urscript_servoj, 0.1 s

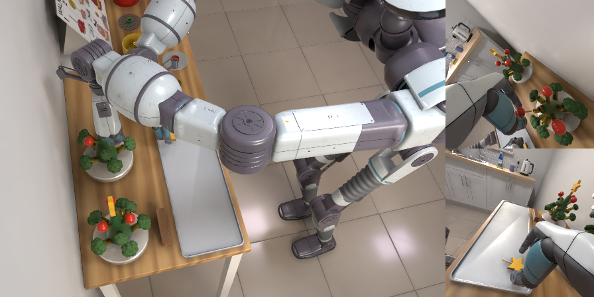R joints 103 50 -101 93 121 -52 -48, 654 -153 43, -26 5 -96, 19 98 0, 30, tips 21 23 153, 22 93 155, 9 54 93. L joints 116 3 -99 56 90 -107 132, 813 -81 196, -23 -25 -94, -8 -96 27, 11, tips 21 -37 153, 23 -80 155, 9 -55 83. Torso joints 469. Base. Camera 788 673 1279, -20 -49 -85, -96 26 8
servoj([1.8026, 0.8656, -1.7680, 1.6243, 2.1187, -0.9080, -0.8443]) # right
rq_move(190) # right
set_thumb([0.021, 0.023, 0.153]) # right
set_index([0.022, 0.093, 0.155]) # right
set_middle([0.009, 0.054, 0.093]) # right
servoj([2.0273, 0.0441, -1.7214, 0.9814, 1.5627, -1.8624, 2.3121]) # left
rq_move(232) # left
set_thumb([0.021, -0.037, 0.153]) # left
set_index([0.023, -0.080, 0.155]) # left
set_middle([0.009, -0.055, 0.083]) # left
set_torso([0.469])
set_base([0.000, 0.000, 0.0000])

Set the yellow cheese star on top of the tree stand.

servoj([1.7794, 0.8636, -1.7671, 1.6216, 2.1075, -0.8916, -0.8524]) # right
rq_move(210) # right
set_thumb([0.021, 0.030, 0.153]) # right
set_index([0.022, 0.088, 0.155]) # right
servoj([2.0201, 0.0335, -1.7246, 0.9590, 1.5570, -1.8556, 2.3000]) # left
rq_move(255) # left
set_thumb([0.021, -0.040, 0.152]) # left
set_index([0.023, -0.076, 0.154]) # left
set_base([0.000, 0.000, -0.0003])
